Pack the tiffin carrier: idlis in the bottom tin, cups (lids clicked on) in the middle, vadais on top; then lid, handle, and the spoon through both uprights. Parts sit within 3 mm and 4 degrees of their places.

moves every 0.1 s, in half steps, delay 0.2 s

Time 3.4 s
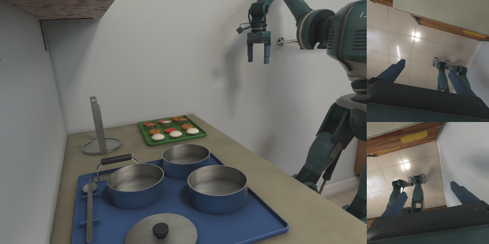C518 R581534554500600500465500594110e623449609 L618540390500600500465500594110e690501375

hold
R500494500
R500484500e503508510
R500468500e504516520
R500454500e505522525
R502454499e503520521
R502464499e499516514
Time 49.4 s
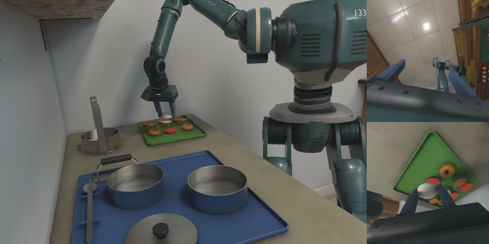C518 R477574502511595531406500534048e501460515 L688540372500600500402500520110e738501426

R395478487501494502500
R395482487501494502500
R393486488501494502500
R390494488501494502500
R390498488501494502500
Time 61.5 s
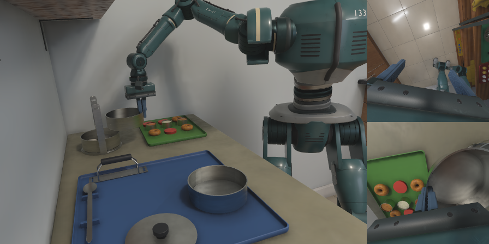C518 R454574502500600501407500463003e505472531 L688540372500600500402500520110e738501426

R416498466
R423502468
R444508477
R464512486
R482508494
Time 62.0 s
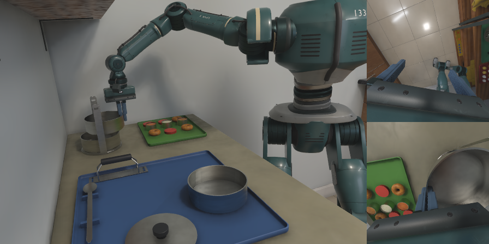C518 R435575494500600500407500463003e494482522 L688540372500600500402500520110e738501426

hold
hold
R500500500
R500500500
hold
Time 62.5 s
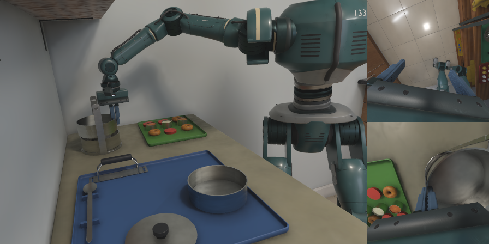C518 R430576493500600501407500463003e491486519 L688540372500600500402500520110e738501426

hold
R504504502
R508510504
R505514503
R501512502
R500508500
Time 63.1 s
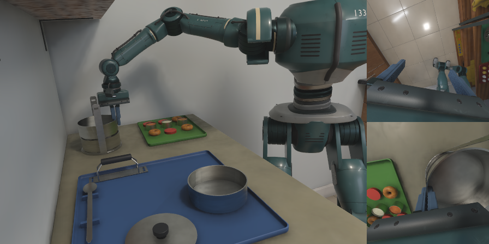C518 R431578493500600501407500463003e491486519 L688540372500600500402500520110e738501426

hold
hold
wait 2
R500502500
R500506500
hold
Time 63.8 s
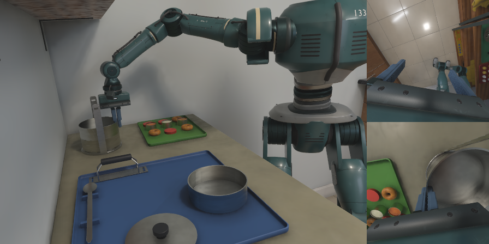C518 R431580493500600500407500463003e490487519 L688540372500600500402500520110e738501426

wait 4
R500500500500500500500
hold
hold
hold
R500500500500500500513
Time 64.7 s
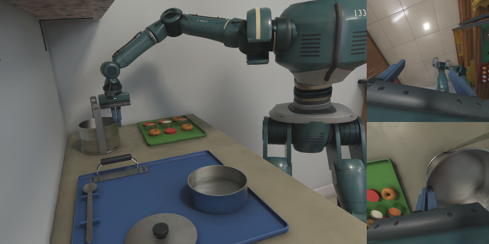C518 R431580493500600500407500464003e490487520 L688540372500600500402500520110e738501426

hold
hold
hold
R500496500
R500482500
R500462500
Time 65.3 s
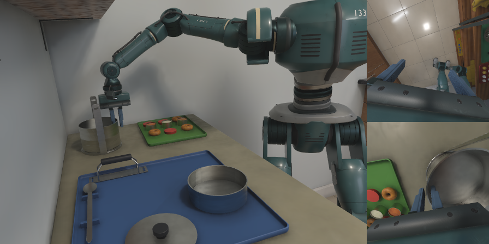C518 R431580493500600500407500464016e490487519 L688540372500600500402500520110e738501426

R503444500500498500500
R514442504499492498540
R540458516493482495540
R566480528489472493540
R588502538485464492535
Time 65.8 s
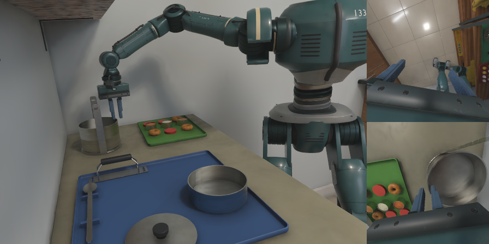C518 R432569493500600499408500461018e494482523 L688540372500600500402500520110e738501426

R599514542485460489500
R602520542487460488500
R600524544487460488500
R600528544488460486500
R596536542490460485500e543510535
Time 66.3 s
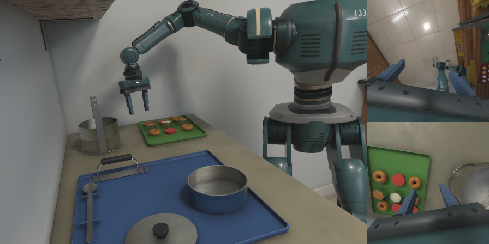C518 R455569503509599489425500434061e508479538 L688540372500600500402500520110e738501426

R588548538491460484500e526518525
R571554531493464485500e504512507
R542550519494472490500e485504492
R518536509498482494500e481508490
R505518503e489510496
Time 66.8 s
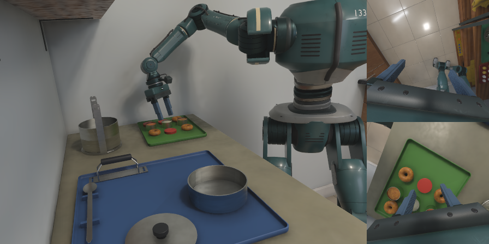C518 R478580512526596486453500412062e518482546 L688540372500600500402500520110e738501426

Re496504498
R498500501
hold
hold
hold
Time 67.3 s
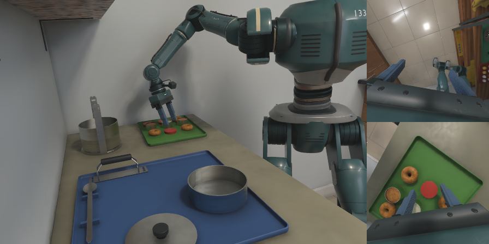C518 R481585514530595487460500408062e515483545 L688540372500600500402500520110e738502426

R500510500
R500522500
R497534500
R497540500
R498536501
R498528501
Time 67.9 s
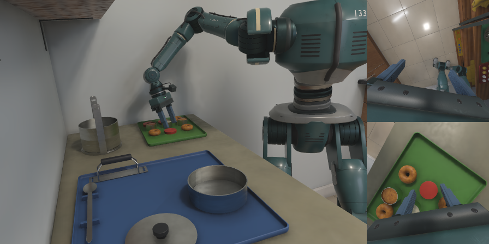C518 R480589514530595487460500409062e514486545 L688540372500600500402500520110e738501426

hold
R500504500
hold
hold
R500500500500500500477
hold
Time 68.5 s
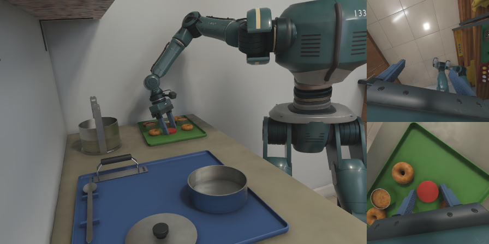C518 R480595514529595487460500409062e511489544 L688540372500600500402500520110e738501426

hold
hold
R500498500
R500484500500502500500
R500464503500506500500
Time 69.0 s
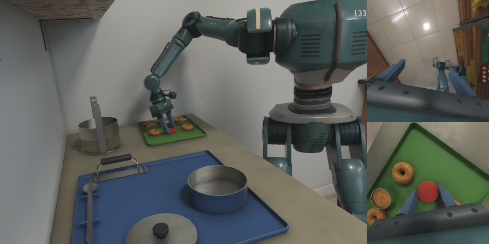C518 R480595514529595487460500409051e511489544 L688540372500600500402500520110e738501426

R496440514499516498500
R492430531499522498500
R485448557500526500500e536474514
R481474576500526500500e517480504
R483492570500520500500e506490500
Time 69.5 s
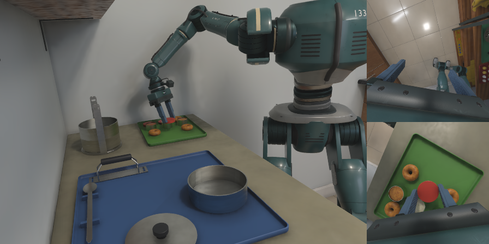C518 R479582518528595483449500414051e517484547 L688540372500600500402500520110e738501426

R487498550500514500500
R494500526
hold
hold
hold
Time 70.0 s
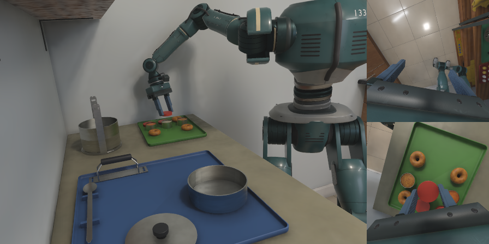C518 R476581531525594479437500422051e520482548 L688540372500600500402500520110e738501426

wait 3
R499516498
R500532497
R500542497
R500540500
R500532500
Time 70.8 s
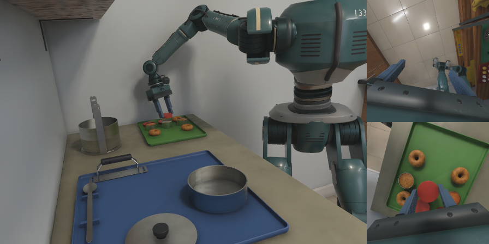C518 R476584531526594479437500422051e519484548 L688540372500600500402500520110e738501426

R500526500
R500522500
R500526500
R500526500
hold
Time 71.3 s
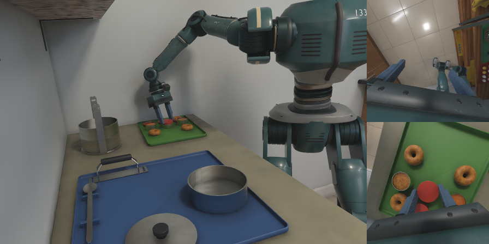C518 R476590531525594479437500422051e517489548 L688540372500600500402500520110e738501426

hold
hold
R500502500e496490495
R499478498503502500500
R496440495500520500500
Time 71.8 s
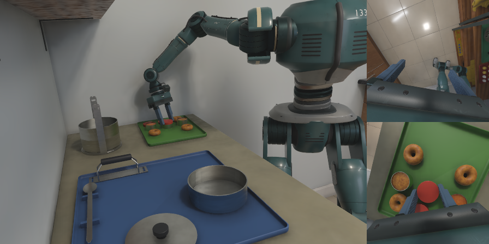C518 R476591531526594479437500422051e517489548 L688541372500600500402500520110e738501426

R494408492500538500500
R480402483500552500500e527430488
R463412471498560501500e504424468
R444432459498564501500e488440461
R430448449498566501500e477462464
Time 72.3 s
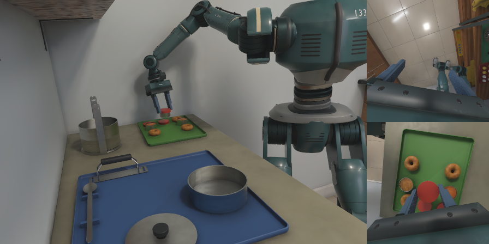C518 R474575529520595475420500439051e522477547 L688540372500600500402500520110e738501426

R422470443497566500500e471488475
R418486441500564500500e470510486
R415498441500564500500e469524492
R414500439498566501500e468528490
R415500441498566501500e463526484
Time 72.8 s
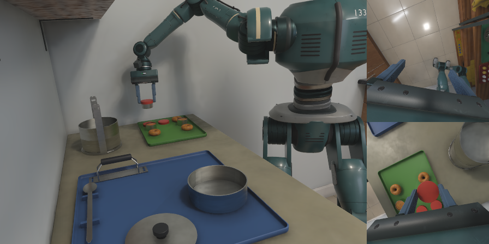C518 R455563516502595468400501494051e516469539 L688540372500600500402500520110e738501426

R417500442500566500500e458516472
R417500442500566500500e454512461
R415500441500566503500e448502445
R417498442500566503500
R418496444500566503500
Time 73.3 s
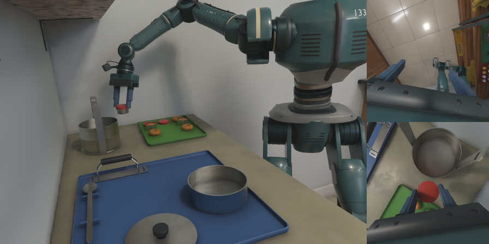C518 R433563501484595472414501552051e505475533 L688540372500600500402500520110e738501426

R419498445500564500500
R423500447500562500500
R441502458498550501500
R461500473498534501500
R480498488498516501500
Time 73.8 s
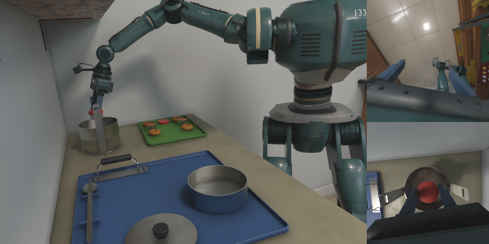C518 R411563486471595487457500590051e491476512 L688540372500600500402500520110e738501426

hold
R500498500
hold
hold
R500500500
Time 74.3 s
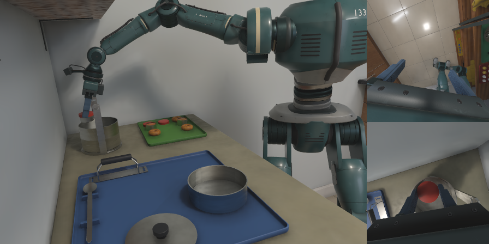C518 R406563483469595491472500596051e487478507 L688540372500600500402500520110e738501426

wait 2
R501516502
R501536502
R501554502
R500558500
R500550500501500502500
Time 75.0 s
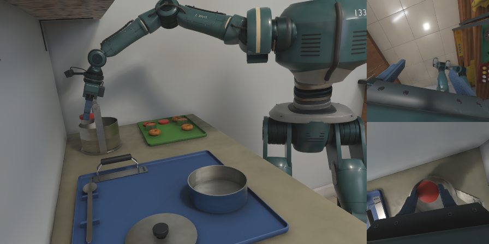C518 R406567483469595491472500596051e487480507 L688540372500600500402500520110e738501426

R500534500
R500518503
hold
R500502500
hold
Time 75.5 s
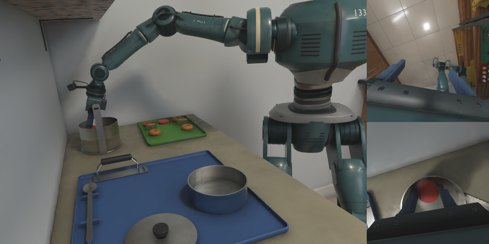C518 R406578483469595491472500596051e485486505 L688540372500600500402500520110e738501426

hold
R500502500500500500510
R500502500500500500507
hold
hold
R500490500
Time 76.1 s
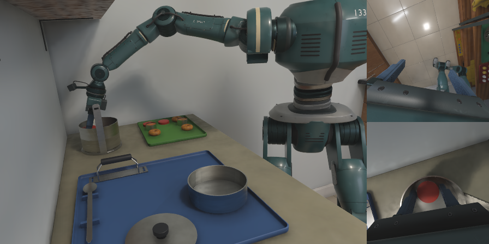C518 R406578483469595491472500596058e485486505 L688540372500600500402500520110e738501426

R500474500
R500454500e508470501
R503438500500498497500
R518438511502492493504
R543452532504482489500
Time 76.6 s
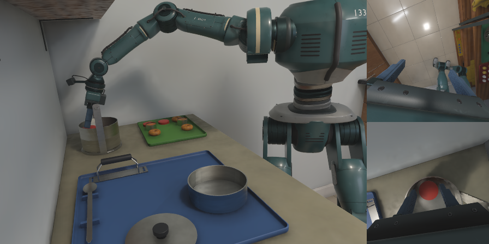C518 R406571483469595491472500596058e486483506 L688540372500600500402500520110e738501426

R567472551505474485500
R583486561509470482500
R587498568510468481500
R585506572510468481500e536474540
R579516577511466482500e530484535
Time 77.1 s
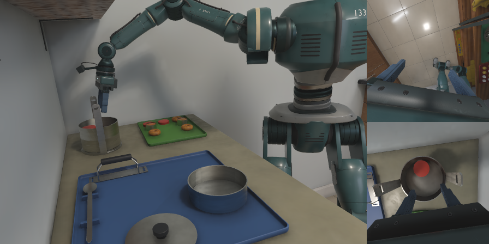C518 R421562494482598491453499588062e493472514 L688540372500600500402500520110e738501426

R571526584513466481500e524494532
R564534588514468483500
R555538590515468484500
R548542590517468486500
R545546593518468487500
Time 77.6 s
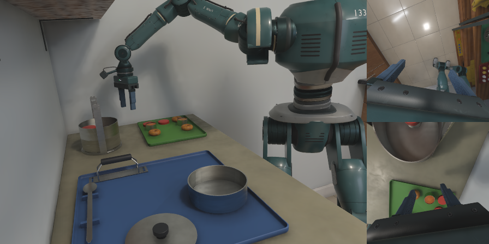C518 R440568515499600499429500570062e501469524 L688540372500600500402500520110e738501426

R542550590518468487500e496518508
R538552585517468489500e493520504
R530548569516474491500
R519540544512482495500
R508528522507488496500
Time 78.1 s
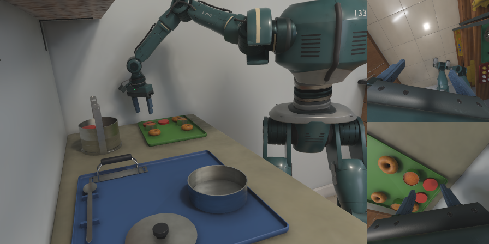C518 R452581538508599514411501546062e502474528 L688540372500600500402500520110e738501426

R502512509
hold
hold
hold
hold
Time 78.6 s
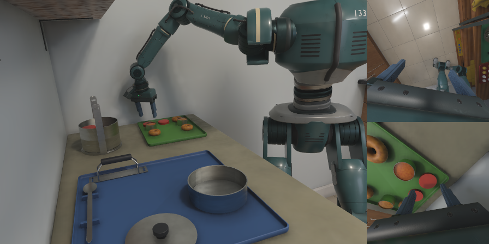C518 R454585542509598519408500540062e500477528 L688540372500600500402500520110e738501426

R500510500
R500522500
R497534500
R496540501
R498536501
R500528500
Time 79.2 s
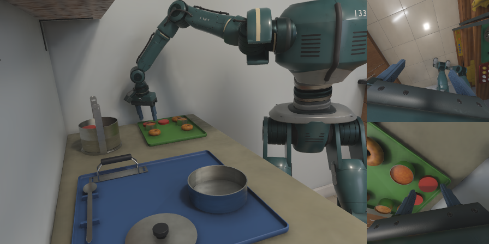C518 R453591543509598519408501540062e498480527 L688540372500600500402500520110e738501426

R498514501
hold
hold
hold
R500500500500500500477
hold
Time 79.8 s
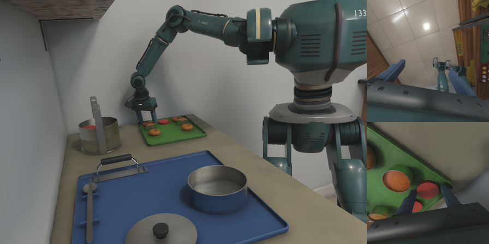C518 R453596543509598519408501540062e496484527 L688540372500600500402500520110e738501426

hold
hold
R500490500500502500500
R502476499500508500500
R505454493501522502500
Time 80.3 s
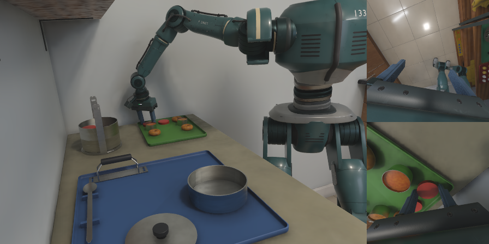C518 R453595543509598519408501540051e496484527 L688540372500600500402500520110e738501426

R509434479498538501500
R513436460498550501500
R519462436500552500500
R521486429499546498500e491472468
R517498443499534498500e492482475
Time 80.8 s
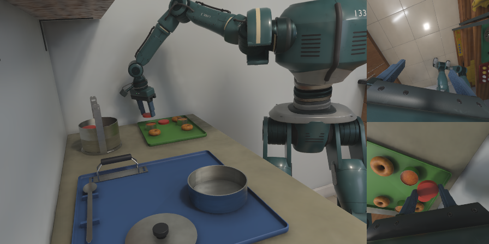C518 R455582537513598516425499566051e500475526 L688540372500600500402500520110e738501426

R511500464500522500500
hold
hold
hold
hold
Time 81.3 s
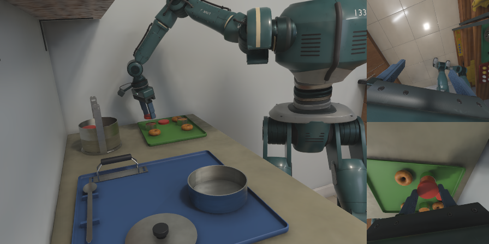C518 R458581526517598513441500581051e498470521 L688540372500600500402500520110e738501426

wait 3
R500514500
R501530502
R501538502
R498536501
R500532500
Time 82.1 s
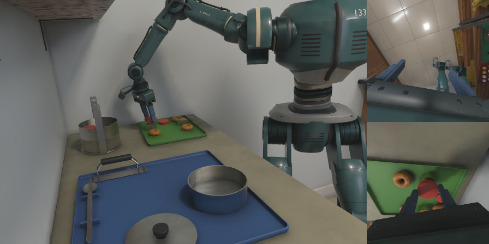C518 R459585526517598513441500581051e497472521 L688540372500600500402500520110e738501426

R500524500
R500520500
R498522501
R500522500
R500522500
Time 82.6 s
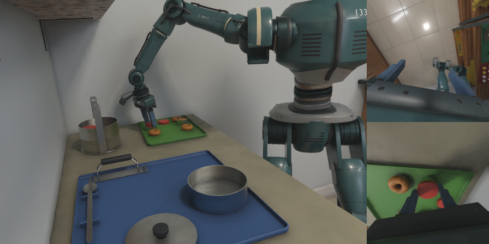C518 R458590527517598513441500581051e494477520 L688540372500600500402500520110e738501426

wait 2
R500504500
R500482500498502501500
R499442496498518501500
R497404490500534500500
R486396475500550500500
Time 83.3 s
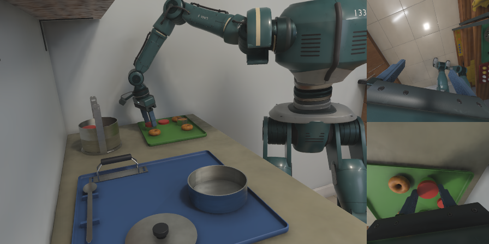C518 R458588527517598512442500582051e497474521 L688540372500600500402500520110e738501426

R469408458497560500500e517470499
R451432436497562500500e500500500
R441454421499562498500e482526497
R435478414500562500500e467538483
R431492412498564501500e461546476
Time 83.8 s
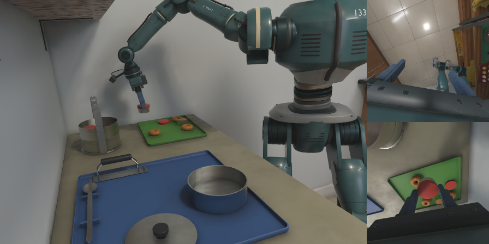C518 R452566518520598504482500598051e500467521 L688540372500600500402500520110e738501426

R429500411498564501500e458552470
R429500411498562501500
R431502412498562501500
R434502419498558501500
R448500436500546500500
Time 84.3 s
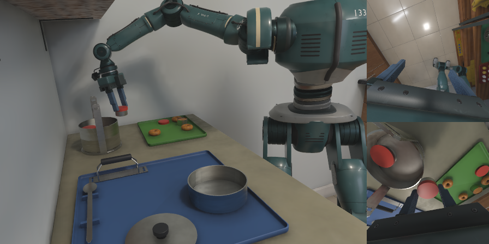C518 R433563495519598492539500592051e490479514 L688540372500600500402500520110e738501426

R464500457501532502500
R482500479500516503500
hold
hold
R500500500500500500500
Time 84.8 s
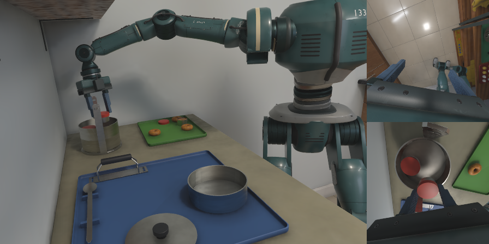C518 R421563481515598486569500572051e484489505 L688540372500600500402500520110e738501426

hold
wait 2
R501516502
R501534502
R503550500
R501554502
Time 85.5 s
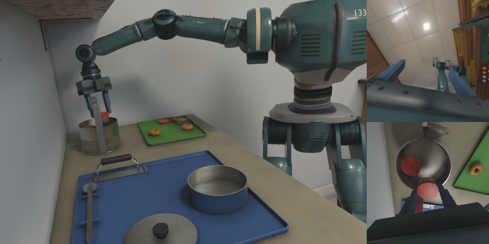C518 R421564481514598486569500572051e484489505 L688540372500600500402500520110e738501426

R501548502
R500534500
R500516500
hold
hold
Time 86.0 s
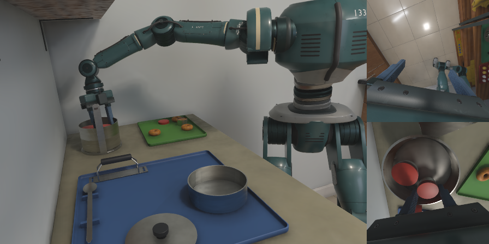C518 R422577481515598485569500572051e482495503 L688540372500600500402500520110e738501426

hold
hold
R500500500
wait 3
R500500500500500500510
R500500500500500500506
hold
hold
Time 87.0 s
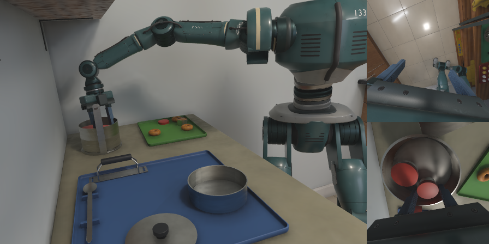C518 R422577481515598486569500572058e482495503 L688540372500600500402500520110e738501426

R500494500
R500480500
R500462503500498500500
R501446504500494500500
R513446515500484500505
